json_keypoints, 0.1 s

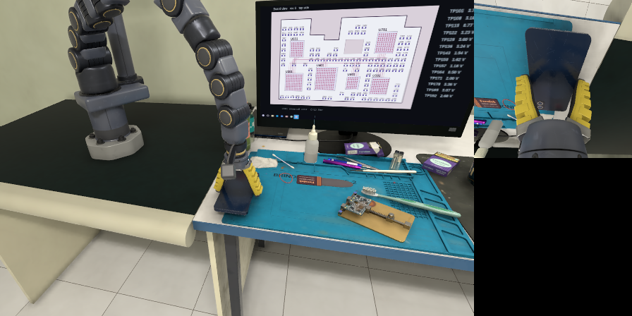R 471 97 32, 0 0 -100, -83 -56 0, 62. Camera 852 -226 395, -66 56 -50, 67 74 -5
{"arm": {"points": [470.9, 97.3, 152.2, 505.0, 120.1, 32.2, 437.0, 74.1, 32.2]}}

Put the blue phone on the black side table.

{"arm": {"points": [449.7, 85.3, 152.5, 480.1, 105.7, 32.4, 419.0, 64.3, 32.6]}}
